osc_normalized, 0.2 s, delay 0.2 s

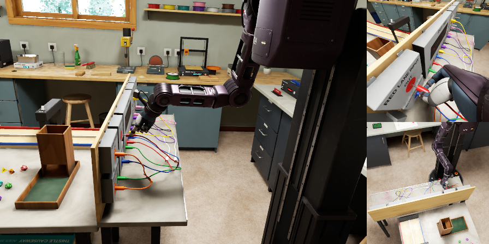R 457 -253 189, 51 34 -79, 9 -93 -34, 2, tips 16 28 104, 13 49 105, 6 37 55, -8 35 49, -18 35 44. Base. Camera 355 652 611, -9 -92 -38, -100 7 6

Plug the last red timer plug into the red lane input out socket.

[0.015, -0.001, -0.001, 0.000, 0.000, 0.000, 0.99, 0.000, 0.000, 0.000, 0.000, 0.000, 0.000, 0.000, 0.000, 0.000, 0.000, 0.000, 0.000, 0.000, 0.000, 0.000, 0.000, 0.000, 0.000]
